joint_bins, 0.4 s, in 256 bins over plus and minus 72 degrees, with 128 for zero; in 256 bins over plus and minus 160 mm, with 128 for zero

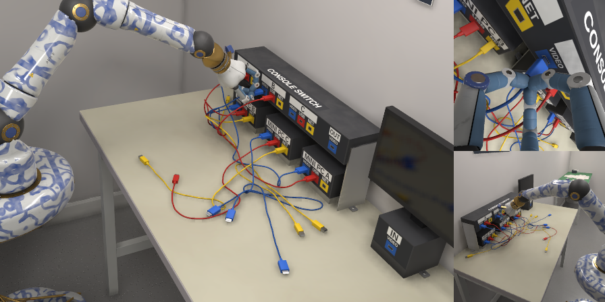R joints -19 39 -33 80 50 26 26, 771 -26 173, 72 -1 -70, 30 -90 33, 1, tips 0 -9 133, 5 3 131, -8 6 133. Torso joints 498. Base. Camera -51 -1284 909, 43 73 -53, 88 -47 7

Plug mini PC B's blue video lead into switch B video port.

126 134 121 117 123 138 140 0 128 129 127 127 127 127 129 127 127 128 128 128 128
